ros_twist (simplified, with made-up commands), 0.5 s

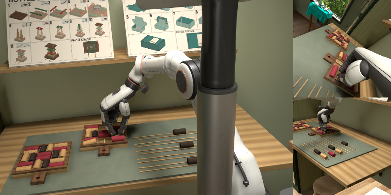R 700 195 59, 0 0 -100, 17 99 0, 0, tips 22 51 177, 23 81 178, 9 62 106, -14 57 94, -30 56 85. Base. Camera -401 340 629, 90 -23 -36, -27 -96 -6

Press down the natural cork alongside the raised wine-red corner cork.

twist: {linear: {x: -0.014, y: 0.001, z: 0.048}, angular: {x: 0.00, y: 0.00, z: 0.00}}
gripper: {position: 0.000}
thumb: {thumb_x: 0.000, thumb_y: 0.000, thumb_z: 0.000}
index: {index_x: -0.002, index_y: 0.002, index_z: 0.000}
middle: {middle_x: 0.000, middle_y: 0.000, middle_z: 0.000}
ring: {ring_x: 0.000, ring_y: 0.000, ring_z: 0.000}
little: {little_x: 0.000, little_y: 0.000, little_z: 0.000}
cmd_vel: {linear: {x: 0.000, y: 0.000}, angular: {z: 0.000}}
